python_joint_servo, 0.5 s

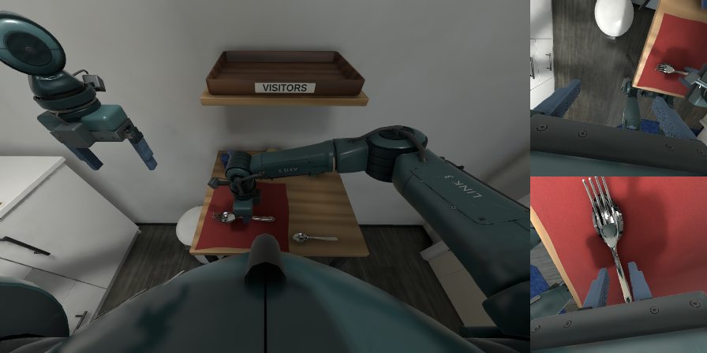R joints 80 4 -104 87 -100 75 -4, 396 57 37, 0 0 -100, 100 0 0, 30. L joints -29 121 35 117 115 -80 41, 383 305 273, 0 0 -100, 0 -100 0, 110. Torso joints 370. Base. Head 0 48. Camera 108 0 536, 67 0 -74, 0 -100 0
right.servo_j([1.389, 0.067, -1.808, 1.523, -1.750, 1.314, -0.065])
right.gripper.move(0.030)
left.servo_j([-0.512, 2.118, 0.614, 2.036, 2.009, -1.392, 0.724])
left.gripper.move(0.110)
torso.move(0.370)
base.move(0.000, 0.000, 0.000)
head.move(0.001, 0.838)

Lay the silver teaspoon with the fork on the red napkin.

right.servo_j([1.429, 0.206, -1.802, 1.698, -1.750, 1.330, -0.028])
head.move(0.003, 0.836)
